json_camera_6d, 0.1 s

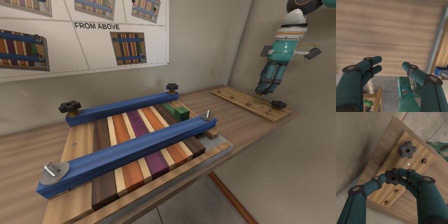R 340 -85 404, -1 83 56, -41 50 -76, 20, tips 0 -19 144, 12 19 146, -12 19 146. L -352 41 80, 0 83 56, 89 -26 38, 44, tips 0 31 145, 12 -30 146, -12 -30 146. Base. Head -22 33. Camera 211, 0 -84 -55
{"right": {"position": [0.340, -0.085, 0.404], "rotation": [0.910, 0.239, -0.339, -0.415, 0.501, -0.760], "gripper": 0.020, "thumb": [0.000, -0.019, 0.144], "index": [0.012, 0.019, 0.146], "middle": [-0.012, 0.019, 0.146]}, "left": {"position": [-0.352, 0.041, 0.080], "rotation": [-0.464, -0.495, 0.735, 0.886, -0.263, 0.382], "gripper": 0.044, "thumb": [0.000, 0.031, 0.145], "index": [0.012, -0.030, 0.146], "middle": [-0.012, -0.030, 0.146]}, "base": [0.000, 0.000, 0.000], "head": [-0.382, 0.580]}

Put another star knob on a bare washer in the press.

{"right": {"position": [0.312, -0.106, 0.370], "rotation": [0.940, 0.197, -0.280, -0.342, 0.510, -0.789], "gripper": 0.005, "thumb": [0.000, -0.005, 0.139], "index": [0.012, 0.007, 0.142], "middle": [-0.012, 0.006, 0.142]}, "left": {"position": [-0.352, 0.042, 0.080], "rotation": [-0.464, -0.495, 0.735, 0.886, -0.263, 0.382], "gripper": 0.044, "thumb": [0.000, 0.031, 0.145], "index": [0.012, -0.031, 0.147], "middle": [-0.012, -0.030, 0.146]}, "base": [0.000, 0.000, 0.000], "head": [-0.382, 0.580]}
